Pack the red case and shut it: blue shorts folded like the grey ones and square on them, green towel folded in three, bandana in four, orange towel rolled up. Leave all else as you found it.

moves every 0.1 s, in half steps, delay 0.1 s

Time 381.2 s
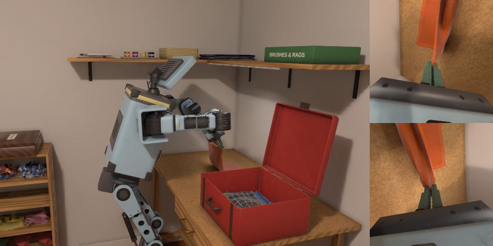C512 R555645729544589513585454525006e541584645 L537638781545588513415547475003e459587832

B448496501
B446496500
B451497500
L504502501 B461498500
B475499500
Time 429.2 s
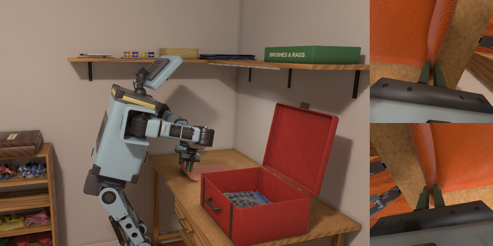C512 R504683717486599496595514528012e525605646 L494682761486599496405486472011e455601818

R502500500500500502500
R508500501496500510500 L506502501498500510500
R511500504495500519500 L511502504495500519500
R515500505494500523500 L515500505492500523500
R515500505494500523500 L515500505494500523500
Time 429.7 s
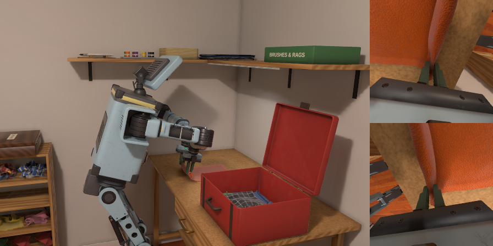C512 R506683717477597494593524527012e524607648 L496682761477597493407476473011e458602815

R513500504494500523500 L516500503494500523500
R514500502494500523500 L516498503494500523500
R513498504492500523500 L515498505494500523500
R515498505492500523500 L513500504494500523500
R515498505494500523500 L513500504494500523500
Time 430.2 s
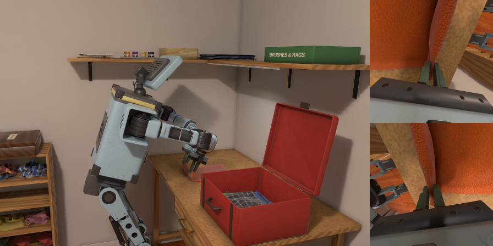C512 R511683719456589487585546525012e521611654 L500682762456589487415454475011e466605808

R513498504494500521500 L513498504494500521500
R508498501496500513500 L510498502496500513500
R502500500
hold
hold
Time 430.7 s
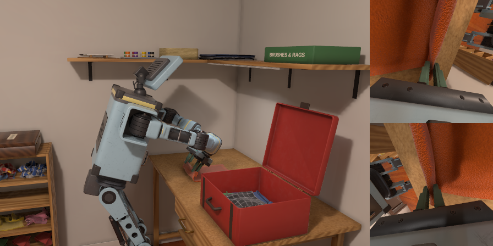C512 R513682719445582484579557523012e518613659 L502682763445582484421443477011e469607804

R500506500499500506500 L500508502499500506500
R502512500496500513500 L500514502496500513500
R500516500495500515500 L498516500495500515500
R500514502496500513500 L500514500496500513500
R502514500496500511500 L502514500498500512500
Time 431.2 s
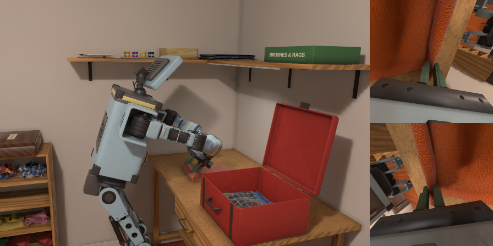C512 R513685719438576482573565521012e513617666 L502684763438576481427435479011e472611799

R506512501499500508500 L506512501499500508500
R508510503499500506500 L508512501499502508500
R506508503e465504549 L508510503499502506500
R502504500498498502500e479502529
Re492502511 L502502500500500502500e505496497
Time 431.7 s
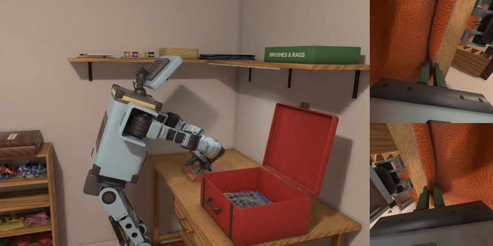C512 R515688720433572481569570520012e505619677 L504687764432571481432430480011e475614794

R500500500500500500500
hold
hold
hold
hold
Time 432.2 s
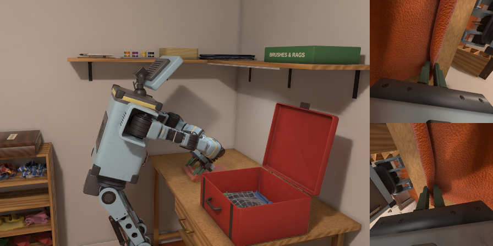C512 R515688720433571480569570520012e506619676 L504687764432570480432429480011e476614793

R496502499 L496502499
R494504497 L492504499
R492504497 L490504498
R490504496 L490504496
R490504498 L490504496
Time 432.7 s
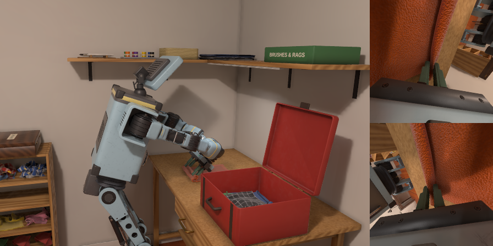C512 R513688719433571480569570520012e508619672 L502688763432570480432429480011e475614795

R492504497 L492502499
L496502499
hold
L498500500
hold
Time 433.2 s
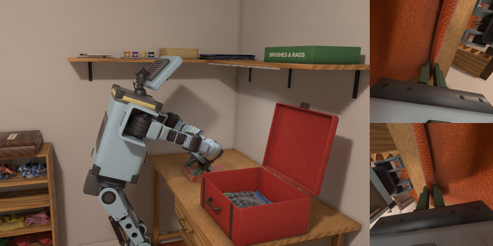C512 R512689719433571480568570520012e509620670 L501689763432571480432429480011e474614795

hold
R498500500500500500510 L498500500500500500503
R498498500500500500505 L498498500500500500506
R498496500 L498498500
R498496500500500500503 L498498500500500500503
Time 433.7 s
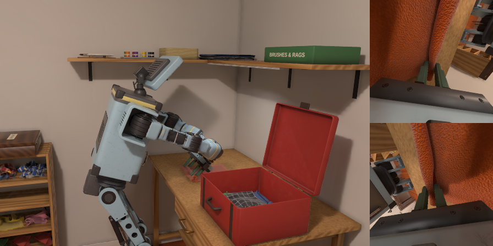C512 R511689719433571480568570520017e510620670 L501688763432571480432429480017e474614796

R498498500 L496498499
R496498499500500500507 L496496499500500500504
R496496499
L498498500
R500498500
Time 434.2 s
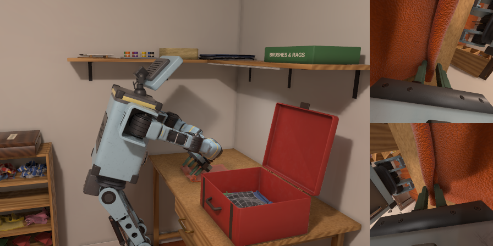C512 R511688719433571480568570520024e511620668 L500688762432571480432429480024e473614797

hold
hold
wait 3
R498502500502500490500 L498500500502500490500
R498502500505500481500 L498502500505500481500
R498500498506500479500 L498500500506500479500
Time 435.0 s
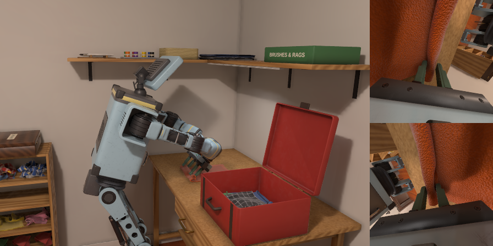C512 R510688719438576482573565521024e515618663 L500688763437576482427435479024e471612800

R498502498506500479500 L498500498506500479500
R498502500508500479500 L500500500506498477500
R498502500508500479500 L500502500506498479500e482478525
R498502500506500479500 L498502500506500479500
R500500500506500479497 L498500500506500479496
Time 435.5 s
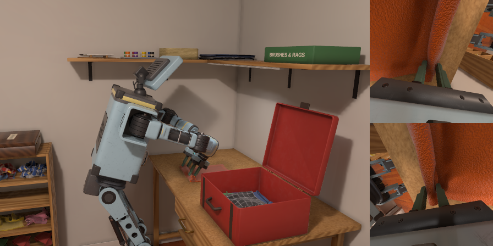C512 R510688718455588487585547525024e520614654 L499688762455588487415453475024e466607807

R500502498505500485500 L500500500505500485500
R502500500504500489497 L502500500504500490497
R504500501502500490500 L502502500501500492500
R502502500501500492497 L502502502502500490497
R500502500501500492500 L502500502504500490500
